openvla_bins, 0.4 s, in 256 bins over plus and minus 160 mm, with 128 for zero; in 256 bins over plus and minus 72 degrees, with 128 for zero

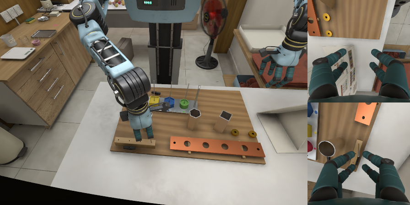R -34 97 529, 7 62 78, 20 76 -62, 16, tips 19 -16 131, 19 16 132, -19 16 131, -19 -16 132. L 450 -94 598, 4 65 76, 6 -76 64, 55, tips 18 36 130, 19 -36 131, -19 -36 131, -19 36 131. Base. Camera 608, -4 -65 -76

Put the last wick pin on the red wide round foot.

128 128 128 128 128 128 13 128 132 128 128 124 128 128 123 128 128 134 128 128 128 128 128 128 128 127 128 128 128 128 128 128 128 128 128 128 128 128 128 128 128
